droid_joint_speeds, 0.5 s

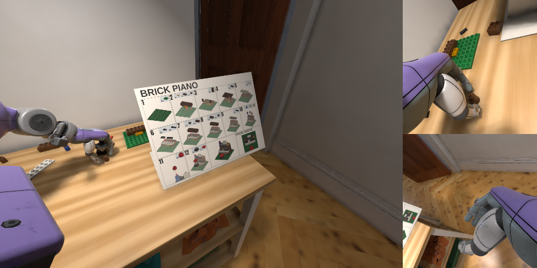R joints 108 74 -37 91 -70 91 -118, 508 -315 271, -14 81 -56, 86 -19 -48, 37, tips 15 21 124, 24 73 125, 6 72 125, -10 40 66. L joints 84 122 -81 110 111 -20 -12, 330 564 21, 0 0 -100, -99 -16 0, 16, tips 15 -25 124, 16 -69 126, 6 -44 74, -10 -40 66. Torso joints 260. Base. Head 35 35. Camera 201 51 399, 67 47 -57, 57 -82 0

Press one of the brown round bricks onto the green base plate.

[0.00, 0.00, 0.00, 0.00, 0.00, 0.00, 0.00, 0.62, 0.000, 0.000, 0.000, 0.000, 0.000, 0.000, 0.000, 0.000, 0.000, 0.000, 0.000, 0.000, 0.00, 0.00, 0.00, 0.00, 0.00, 0.00, 0.00, 0.93, 0.000, -0.014, 0.000, 0.000, 0.017, 0.000, 0.000, 0.000, 0.000, 0.000, 0.000, 0.000, 0.000, 0.000, 0.000, 0.000, 0.00, 0.00]
